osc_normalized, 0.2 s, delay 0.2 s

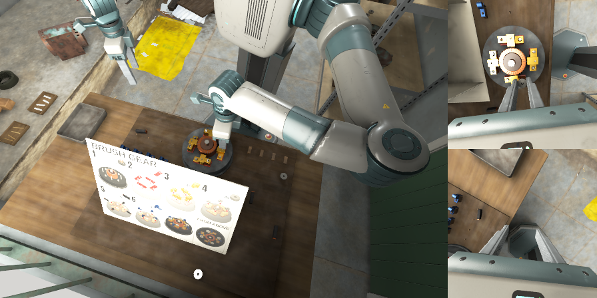R 435 -272 153, 0 0 -100, -76 -65 0, 72. L 449 156 111, 0 0 -100, -91 -41 0, 23. Base. Camera 729 333 746, -37 -23 -90, -58 81 3

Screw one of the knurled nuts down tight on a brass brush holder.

[0.000, 0.000, 0.000, 0.000, 0.000, 0.000, -0.12, 0.002, 0.005, 0.000, 0.002, 0.001, 0.651, 0.40, 0.000, 0.000, 0.000]
